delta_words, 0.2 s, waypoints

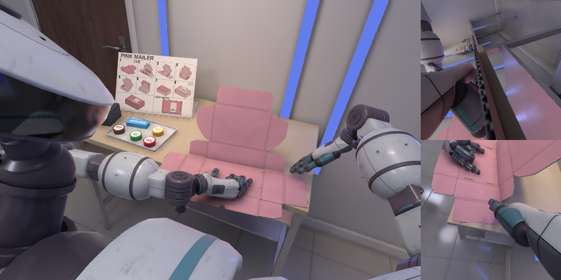R 436 598 614, 24 93 -28, -70 37 61, 35, tips 73 128 91, 37 178 119, 6 189 126. L 109 633 658, 35 32 88, -93 1 37, 77, tips 19 9 152, 22 -121 155, 8 -55 93. Base. Camera 1445, 2 58 82, 100 -4 0

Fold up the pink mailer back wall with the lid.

R left 3 down 11 near 15 tipaway 0 close 1t500500500i500502498 L left 1 down 3 away 2 cw 1 tipleft 1 close 14t507498501i506507503m500500500 B501501500
